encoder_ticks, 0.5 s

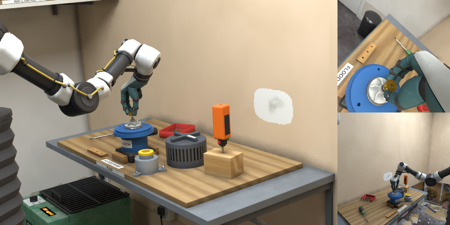R joints 42 19 74 51 -100 -58, 569 -284 191, 0 0 -100, 45 89 0, 17, tips 16 31 124, 24 62 126, 6 63 126, -10 42 56, -22 41 51. Torso joints 449. Base. Camera -1112 -1277 640, 87 44 -23, 43 -90 -7
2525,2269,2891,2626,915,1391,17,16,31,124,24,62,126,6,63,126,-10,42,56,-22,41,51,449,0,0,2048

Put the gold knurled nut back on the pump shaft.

2521,2267,2888,2623,922,1386,2,17,45,120,23,54,123,6,56,123,-10,42,57,-22,42,50,449,0,0,2048
